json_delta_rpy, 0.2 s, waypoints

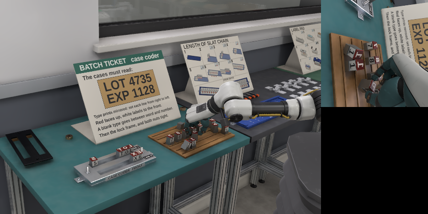R 393 -470 42, 4 -43 -90, 99 10 0, 13, tips 15 27 124, 15 67 125, 6 43 74, -10 40 66, -21 39 59. Base. Camera 335 744 637, 14 -91 -38, -98 -17 5

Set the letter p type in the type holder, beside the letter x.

{"arm": {"position": {"x": -0.4, "y": -1.1, "z": -1.3}, "rotation": {"roll": -0.1, "pitch": -0.1, "yaw": -0.1}, "thumb": {"thumb_x": 0.2, "thumb_y": 0.4, "thumb_z": 0.0}, "index": {"index_x": -0.1, "index_y": -0.3, "index_z": -0.1}, "middle": {"middle_x": -0.1, "middle_y": 0.1, "middle_z": 0.2}, "ring": {"ring_x": -0.1, "ring_y": 0.2, "ring_z": -0.5}, "little": {"little_x": 0.4, "little_y": 0.0, "little_z": 0.0}}, "base": {"forward": 0.0, "left": -0.1, "turn_left": 0.0}}
